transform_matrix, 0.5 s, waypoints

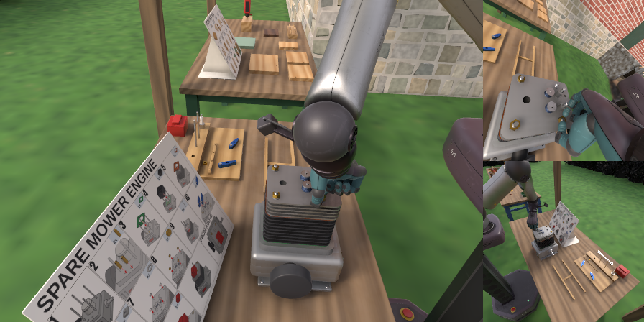R 374 2 216, 0 0 -100, -55 -83 0, 2, tips 18 34 106, 18 60 109, 7 43 74, -9 40 66, -22 39 59. Base. Camera 512 459 628, 3 -81 -59, -100 -6 3
matrix: 0.833 -0.553 0.003 0.374 -0.553 -0.833 0.001 0.002 0.002 -0.002 -1.000 0.216; gripper: 0.002; thumb: 0.018 0.034 0.106; index: 0.018 0.060 0.109; middle: 0.007 0.043 0.074; ring: -0.009 0.040 0.066; little: -0.022 0.039 0.059
base: 0.000 0.000 0.000

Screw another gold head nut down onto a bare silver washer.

matrix: 0.215 -0.977 0.002 0.377 -0.977 -0.215 -0.005 0.001 0.005 -0.001 -1.000 0.217; gripper: 0.000; thumb: 0.019 0.039 0.103; index: 0.019 0.052 0.105; middle: 0.006 0.044 0.072; ring: -0.009 0.040 0.064; little: -0.021 0.039 0.057
base: 0.000 -0.001 0.000
